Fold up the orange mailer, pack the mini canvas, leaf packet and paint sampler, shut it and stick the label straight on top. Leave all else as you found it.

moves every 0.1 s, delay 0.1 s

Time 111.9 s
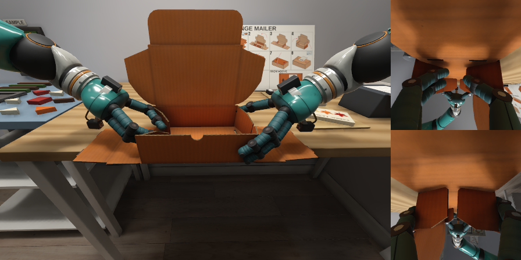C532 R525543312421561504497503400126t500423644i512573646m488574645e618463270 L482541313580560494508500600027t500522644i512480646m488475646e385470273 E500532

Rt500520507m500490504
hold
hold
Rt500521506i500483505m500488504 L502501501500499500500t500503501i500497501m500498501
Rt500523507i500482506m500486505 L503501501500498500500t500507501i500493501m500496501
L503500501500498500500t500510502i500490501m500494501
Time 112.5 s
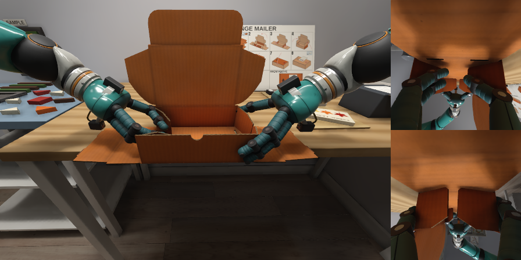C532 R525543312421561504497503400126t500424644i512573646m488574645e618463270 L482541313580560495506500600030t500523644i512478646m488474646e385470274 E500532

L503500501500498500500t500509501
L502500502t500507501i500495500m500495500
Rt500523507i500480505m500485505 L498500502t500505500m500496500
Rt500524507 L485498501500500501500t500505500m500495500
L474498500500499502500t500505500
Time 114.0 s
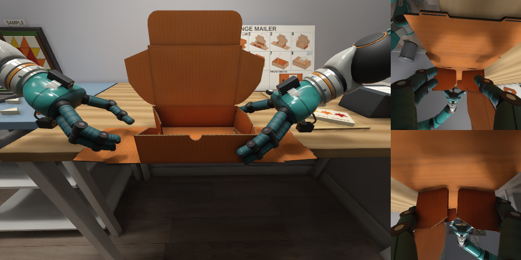C532 R524543312421561505497503400126t500423644i512573647m488574645e618463270 L459538309578562502498500600075t500547646i512455647m488454647e374463261 E500532

L462492458501493491500
L463506460501492489500m500498500
L465524465501491488500t500501500
L473536475502492488500
L484538483503494489500
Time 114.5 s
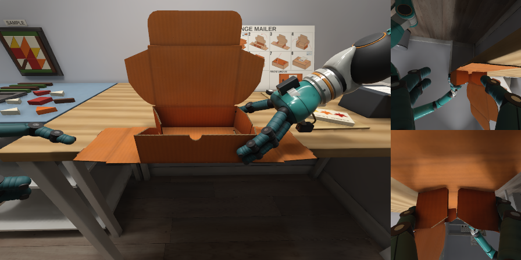C532 R524543312421561504497503400126t500423644i512573647m488574645e618463271 L439542289587546516482500598092t500555646i512446647m488445647e363459236 E500532

L499533492502497491500
L512525498501499494500
Rt500522507m500485505 L523513502501500497500
L528502503e504510510
L520498502
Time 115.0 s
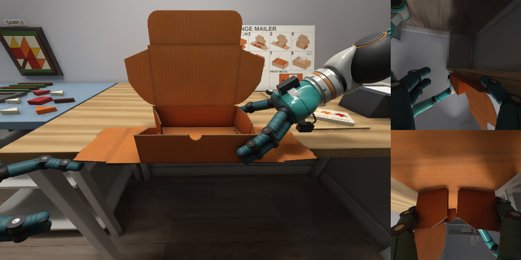C532 R524543312421561505497503400126t500423644i512573647m488574645e618463271 L444554287592534520478500598092t500555646i512446647m488445647e363475236 E500532

L508499501
hold
hold
Rt500518506i500485504m500488504
Rt500507503i500494502m500496502
Rt500499500i500501500m500501500
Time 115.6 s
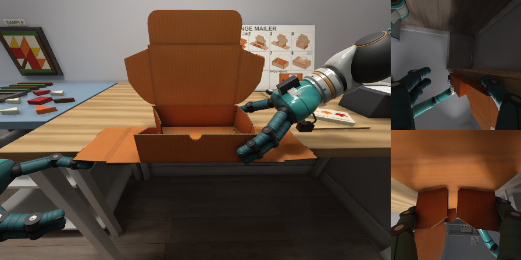C532 R524543312421561504497503400126t500423644i512573647m488574645e618463271 L447554287592535520478500598092t500555646i512446647m488445647e364475238 E500532

Ri500500501
Rt500502501i500499501m500499501
Ri500499500
Rt500507503i500498500m500501499
Rt500513506i500493503m500495502
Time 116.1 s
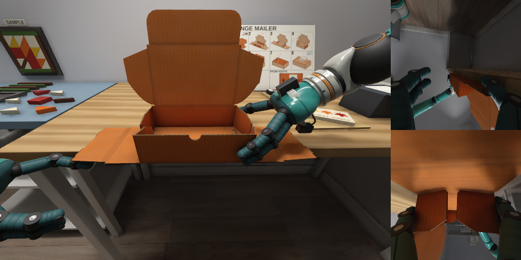C532 R524543312421562504497503400126t500420643i512574646m488577645e618463271 L447554287592535520478500598092t500555646i512446647m488445647e364475238 E500532

Rt500520507i500487504m500489504
Rt500525508i500481506m500483506
Rt500525507i500479506m500483506
Rt500517506i500486505m500490504
Rt500506502i500495501m500497501
Rt500499500i500501500m500501500
Rm500501500
Rt500501500i500501500
hold
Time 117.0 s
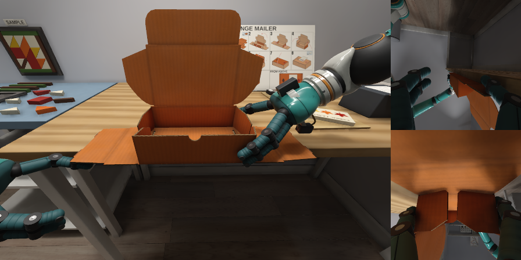C532 R524543312421562504497503400126t500420643i512575646m488577645e618463271 L447554287592535520478500598092t500555646i512446647m488445647e364475238 E500532

Ri500499500
Rt500503501
Rt500503502m500498501
Rt500503502i500499500m500497501
Rt500506503i500497501m500498501
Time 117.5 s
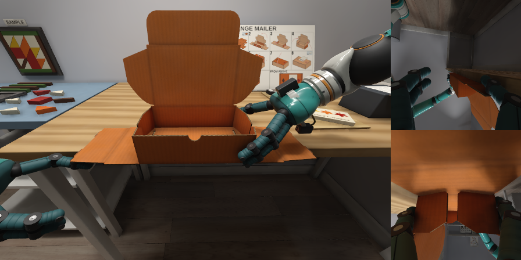C532 R524544312421562503498502400126t500420643i512575646m488578644e618463271 L447554287592535520478500598092t500555646i512446647m488445647e364475238 E500532

Rt500510504i500493502m500495502 Lt500496500i500504500m500503500
R500501500t500520507i500486505m500487505 Lt500488500i500512500m500511500
R500502500t500531508i500476507m500477507 L500498500m500512500
R500503500t500536508i500472507m500474507 L498484501500501502500t500499500i500501500m500501500
R499504500t500533507i500473506m500478506 L497469502502501505500t500492500i500507500m500506500
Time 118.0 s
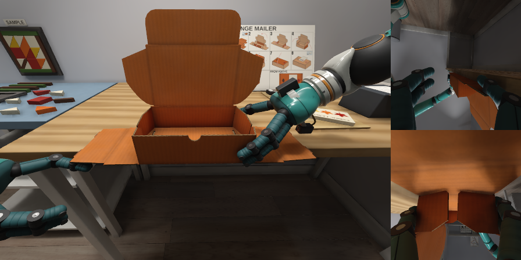C532 R524544312421562504497503400126t500424645i512574647m488575645e618463271 L447553287592535520478500598074t500546646i512455647m488454647e364475238 E500532

R499505500t500529507i500476506m500482506 L498465506507505508500t500480498i500516499m500515499
Rt500526507i500478506m500484505 L502469510513510510500t500469494i500524497m500524497
R499506500t500523506i500481505m500486505 L504477511516512510500t500504500i500497500m500499500
Rt500521506i500484505m500487505 L505483510517513509500t500516501
Rt500519506i500485505m500488505 L506486510517514508500t500523502
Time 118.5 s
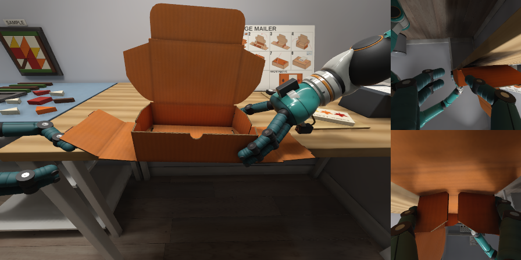C532 R525544312421561503498503400126t500423645i512574647m488575645e618464271 L447538290588545516492481598037t500525643i512472645m488470645e363461236 E500532

R499505500t500518506i500486504m500489504 L506487510516513508500t500516500
Rt500520507i500485505m500486505 L505491507510508505500t500511500
Rt500529508i500479506m500479507 L502496504504503502500
Rt500532508i500477506m500477507
Rt500533508i500476505m500476507 L501500501t500503500
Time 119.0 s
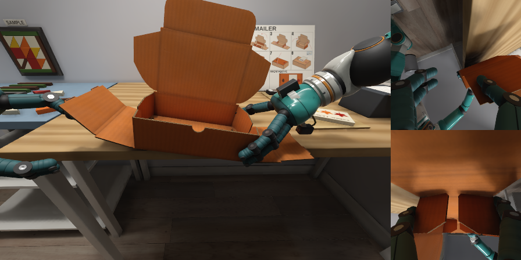C532 R525544312421561504497503400126t500421643i512573647m488577644e618464271 L449533294585552512512460591072t500548645i512459646m488459647e363458238 E500532

Rt500530508i500478505m500479507 Lt500505500i500501500m500501500
Rt500525508i500482505m500484506 L503498506505505501500t500492500i500509500m500509500
R497505499t500521507i500486504m500487505 L506494514512512504500t500488500i500512500m500512500
R497506499t500518507i500489504m500489505 L508492519517515506500t500489500i500512500m500512500
R498507499t500517506i500490503m500489504 L508492520518516506500t500488500i500512500m500512500
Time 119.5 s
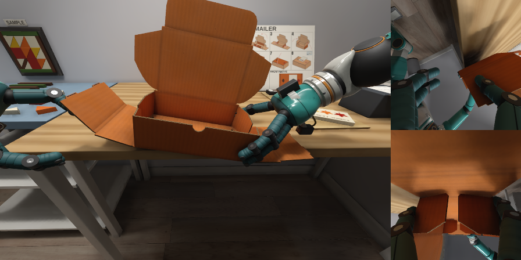C532 R525544312421561504497503400126t500421643i512573647m488576644e618464271 L449532297584553510520453586059t500540645i512465647m488465647e364458240 E500532

Rt500522507i500486504m500485505 L509492519518517506500t500489501i500512500m500512500e508501520
Rt500533509i500478506m500476508 L512492517517518506500t500489501i500506500m500505500e508501520
Rt500538509i500475506m500474508 L514492516517517506500t500497501i500505500m500506500
Rt500533509i500478506m500477508 L514494515518517505500t500497501i500504500
Rt500530508i500481505m500479507 L516493514518517505500t500498499i500506498m500506498
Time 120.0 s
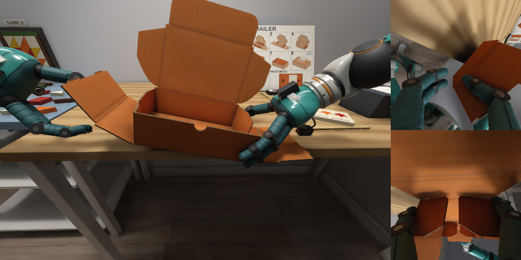C532 R525545312421561504497502400126t500421643i512573647m488577644e618465270 L454527306580560504549432555024t500519644i512478647m488478647e367459249 E500532

Rt500526508i500482505m500483506 L518495515518516504500t500490497i500511497m500511497
Rt500521507i500485505m500489504 L517495515519516503500t500502501i500500501m500501500
Rt500518506i500487504m500492503 L517496513519515503500t500506503m500497502
Rt500516505i500487504m500493503 L513497510514511502500t500510504i500495502m500495502
Rt500515505i500487504 L506499505506505501500i500498500
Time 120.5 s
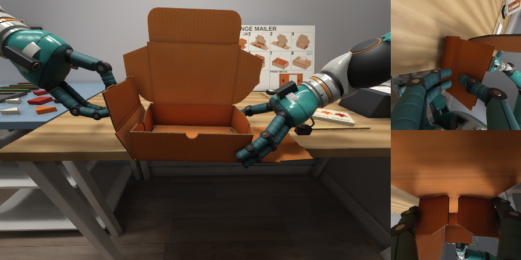C532 R525545312421562504497503400126t500424645i512573647m488573646e618464271 L463524313576565502564424511015t500516644i512483646m488484646e372462258 E500532

Ri500488504 L501500501t500505502m500499500
Rt500514505 Lt500504501
Rt500515505i500487504
L501501500501500500500i500499500m500499500
L505505500506502502500t500502500
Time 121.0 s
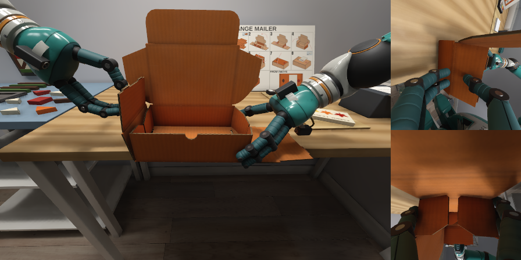C532 R525545312421562504497503400126t500424645i512573647m488573646e618464271 L465524314575566502565425504023t500522647i512482647m488482647e373463259 E500532

L509511499513504503500t500501500
L514514498515505503500t500500499
L516515497515503502500
L513514495513500504500t500499500e504494505
L509513494511498509500e508482510
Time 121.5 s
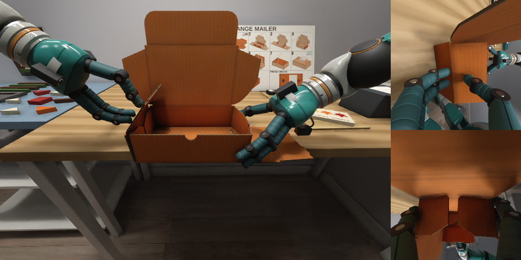C532 R525545312421562504498503400126t500424645i512573647m488573646e618465271 L470529314574567513568428485025t500523646i512481647m488481647e374464260 E500532

L506511494509497511500t500498500e509476512
L504509491507497511500t500497499e507485509
L502507490506497511500e503500504
L501508492506496512500t500497499e501513502
L501511494505493514500t500496500e504519507
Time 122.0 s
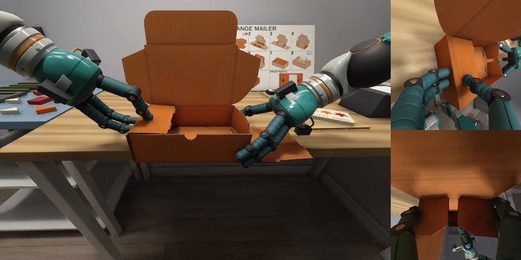C532 R524545312421562504498503400126t500424645i512573647m488573646e618464271 L473533311561574528579444476025t500523646i512481647m488481647e377457264 E500532

L501512496505492517500
Ri500486504m500493502 L502513497505491519500t500495500
L502512499505490519500t500494499
L502512500504490518500
L502512501503490518500
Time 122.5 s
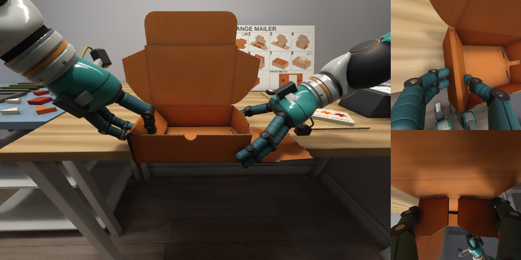C532 R524545312421562504498503400126t500424645i512573647m488573646e617465271 L474537309533584542594471483024t500522646i512481647m488481647e384466273 E500532

L502512501503490518500t500495499
Rt500514505i500487504m500495502 L501510501503491516500t500496499
L500506500502495509500
Lt500498499
L499501500t500499499
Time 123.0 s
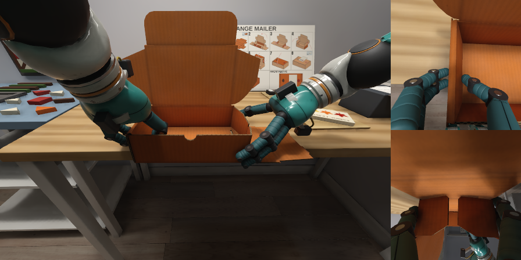C532 R524545312421562504497503400126t500424645i512573647m488573646e617465271 L475542309503587550600498497020t500518645i512481647m488481647e400472285 E500532

Lt500500499
Rt500509503i500491503m500496501 L500501500t500499500i500505500m500506500
Rt500502501i500498501m500499501 L498501498500499500500t500501501
Rt500501500i500499500m500499500 L496501497t500502501i500505500m500506500
Rt500501500i500499500m500499500 L496501498500501498500t500493498i500504498m500505498
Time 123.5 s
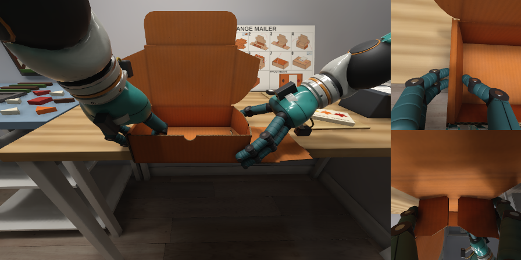C532 R524545312421562504497503400126t500423644i512573647m488574646e618465271 L474543308503586550600498498019t500519645i512483647m488483647e400473285 E500532

Rm500499500 L497500500500503496500t500480492i500512495m500511495
Rt500502501 L498500501500503495500t500471485i500519491m500518491
L498499500500503494500m500517492
Rt500504502i500498501m500498501 L498499500500503494500t500479489i500518492m500518492
L498499500500503495500
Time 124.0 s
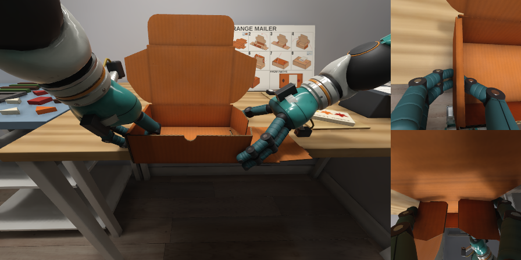C532 R524546312421562504497502400126t500421643i512574646m488575645e618465271 L473543308511586550599491494004t500511642i512490644m488490645e394472281 E500532

Rt500504502i500497501 L499500500
Rt500505502m500497501 Lt500478488
Ri500496502m500497502
Rm500496502
Rt500506503
Ri500495502
R499501499m500495502
Rt500507503
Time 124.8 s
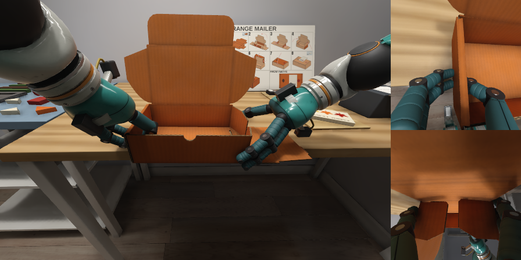C532 R525546312421562504497502400126t500422644i512574647m488575646e618465271 L473542308515586549599487492004t500511643i512490644m488490645e391472279 E500532

hold
Ri500495502m500495502
Rt500508503
Rt500506502i500497501m500497502
Rt500496497i500507495m500508496
Rt500492494i500512491m500512492
R500501499t500491493i500514490m500512491
Rt500493496i500509495m500508495
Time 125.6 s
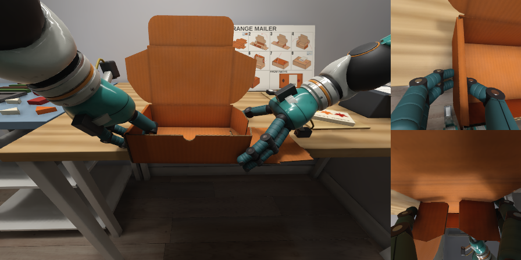C532 R524546311421562503497502400126t500419642i512578643m488580643e617465271 L473542308515586549599487491004t500511643i512490644m488490645e391472278 E500532

Rt500497498m500503498
Ri500500501m500500501
Rm500499501
hold
R510498500499500499500
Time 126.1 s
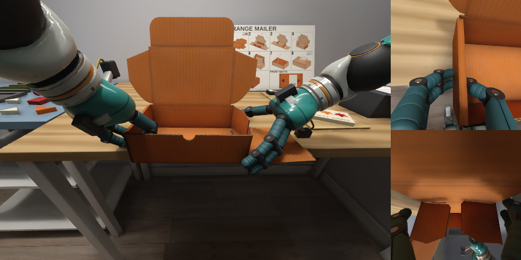C532 R524546311421562504497502400126t500412637i512587639m488587639e618465271 L473542308516586549599487491004t500511643i512491644m488490645e391472279 E500532

R524495500499499498500
R532490499499499497500 Lt500477487m500516493
R533486498498499497500
R531480496499499497500
R530474494500500497500
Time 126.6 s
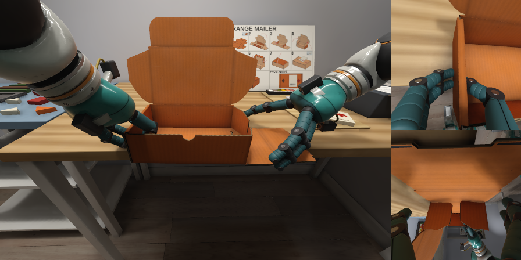C532 R537542311424565501499500400126t500412637i512586639m488587639e623460265 L473542308516586549599487491004t500511643i512490644m488490645e391472278 E500532

R520479495
R508491497499500499500
hold
hold
R494488493506491494500t500499500i500498501m500498501
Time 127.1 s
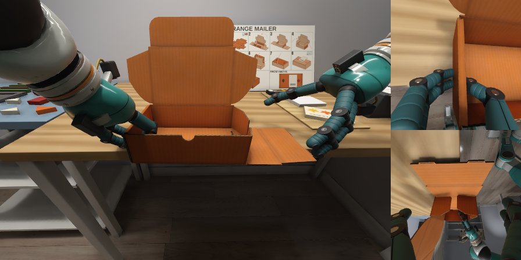C532 R546534309426567501498500400126t500412637i512586639m488587639e627453258 L473543308516586549599487491004t500511643i512490644m488490645e391472278 E500532

R487476486512483487500t500508506i500489507m500490507
R482474487514481484500t500510507i500488507m500488507e488468507
R477480489513481484500t500512507i500488506m500488506e481469514 Le500497501
R471486494513481484500t500512504i500488503m500487503e473472523
R465491499513480485500t500510502i500489501m500489501e463474531
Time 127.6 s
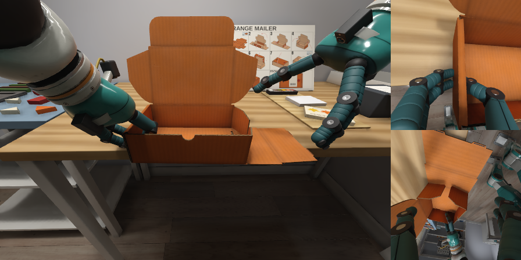C532 R539525304443582497527516405126t500421644i512576645m488576645e622440261 L473542308515586549599487491004t500511643i512490644m488490645e391471279 E500532

R460496500513480485500i500488500m500487500
R458497502514481485500t500503500i500489500m500488500
R456499504514482485500t500505500i500489500m500488500
R455501506513482485500t500510500i500488500m500488500
R457505508510485488500t500510500i500488500m500488500
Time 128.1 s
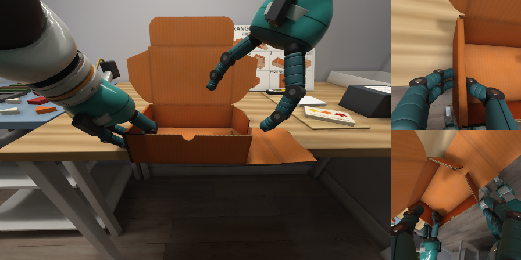C532 R518522305469595504565524428107t500433646i512557647m488557646e596427278 L473542308515586549599487491004t500511643i512490644m488490645e392471279 E500532

R461508510508489491500t500510500i500495500m500495500
R465510512506492494500t500509499i500495500m500495500
R468511513504494496500t500509499i500496500e458506510
R468512513504495496500t500509500e459508508
R470511512504495496500t500505501i500494500m500493500
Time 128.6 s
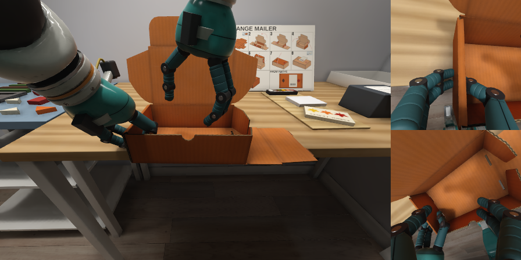C532 R498527311484598512582520447081t500448645i512546647m488546646e567427288 L473542308515586549599487491004t500511643i512490644m488490645e392471279 E500532

R482508506t500501500i500499500m500499500
R495502502501499500500
R501500500t500510499i500493499m500494499
Rt500502500i500501500m500502500
hold
